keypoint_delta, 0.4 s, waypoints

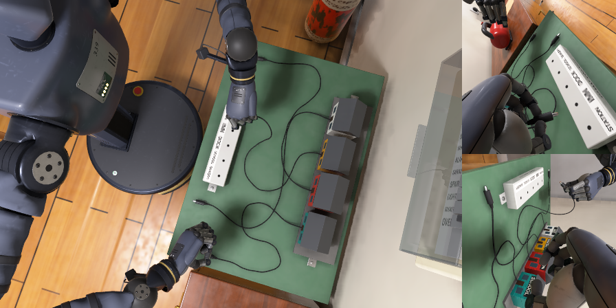R -44 928 -100, 74 67 -9, 12 0 99, 11, tips 17 28 107, 17 66 108, 6 43 75, -10 40 66, -21 39 59. L 34 949 238, 27 96 -11, 27 4 96, 1, tips 18 -34 106, 19 -56 108, 6 -45 63, -10 -43 56, -22 -42 51. Base. Camera 1062, 0 99 14, 100 0 0

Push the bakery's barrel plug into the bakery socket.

R500500500501500504500500495t500500500i499500500m500500500r500500500l500500500 L458508437561469473562469482t500493497i501507496m500499499r500500500l500500500 B500500500
